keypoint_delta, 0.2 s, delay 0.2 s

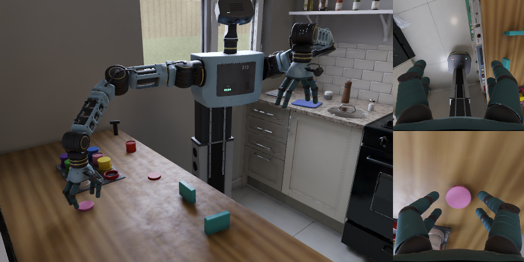R -406 607 931, -1 100 0, -61 0 -79, 68, tips 19 -42 131, 19 43 131, -19 42 131, -19 -42 131. L 344 270 1007, 0 100 0, -91 0 -40, 112, tips 19 66 131, 19 -66 131, -19 -66 131, -19 66 131. Base. Camera 648, 0 35 94, 100 0 0

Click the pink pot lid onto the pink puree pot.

R500506501496501495502500503t500504500i500497500m500497500r500504500 L500500500 B500500500
